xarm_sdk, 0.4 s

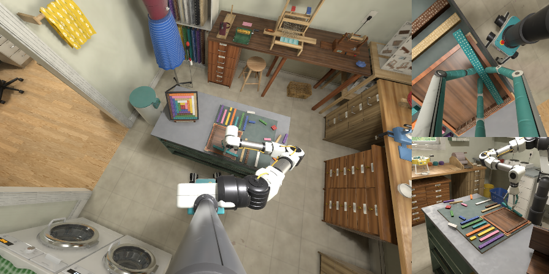R 337 -173 65, -12 1 -99, -7 100 2, 23, tips 0 -17 198, 18 10 199, -14 8 199. Base. Camera 32 -10 1165, 36 0 -93, -1 -100 0
arm.set_servo_cartesian([337.2, -173.3, 65.5, 179.0, -7.0, -175.9])
arm.set_gripper_position(110)
arm.move_thumb(0.0, -17.1, 198.3)
arm.move_index(17.6, 9.7, 199.4)
arm.move_middle(-14.0, 7.6, 198.6)
base.move(0.0, 0.0, 0.0)

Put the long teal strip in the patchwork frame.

arm.set_servo_cartesian([341.1, -148.5, 54.6, 178.9, -7.4, -170.4])
arm.set_gripper_position(37)
arm.move_thumb(0.0, -13.8, 197.4)
arm.move_index(7.5, 4.8, 196.3)
arm.move_middle(-8.0, 4.6, 196.5)
base.move(0.0, 0.1, 0.0)
